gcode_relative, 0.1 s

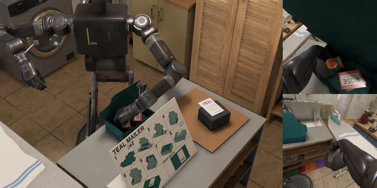R 399 -250 1073, -10 46 -88, 98 21 -1, 30, tips 15 24 124, 23 70 126, 6 69 125, -10 40 66, -21 39 59. L 492 152 922, -25 -5 -97, -22 98 1, 39, tips 15 -18 125, 24 -70 125, 6 -72 125, -10 -42 56, -22 -42 51. Base. Camera 1835 308 2279, -75 -4 -66, -4 100 -1

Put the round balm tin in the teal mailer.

T1 G91 G1 X0.0 Y0.0 Z0.0 A0.0 B0.0 C0.0 S29.8
T2 G91 G1 X-0.1 Y0.3 Z-0.2 A0.0 B0.0 C0.0 S43.7
T2 M100 (thumb) -0.2 2.6 0.2
T2 M100 (index) 0.3 -2.7 0.2
T2 M100 (middle) 0.0 -2.8 0.3
